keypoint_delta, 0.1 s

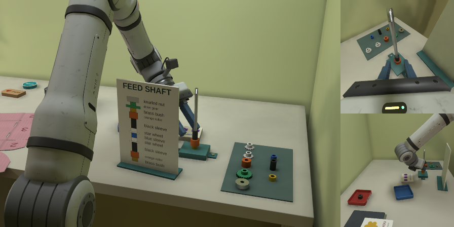R 47 421 918, 50 64 -58, -76 0 -65, 36. Camera 483, 0 38 92, 100 0 0

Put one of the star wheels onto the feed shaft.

R522502531493500490488500496
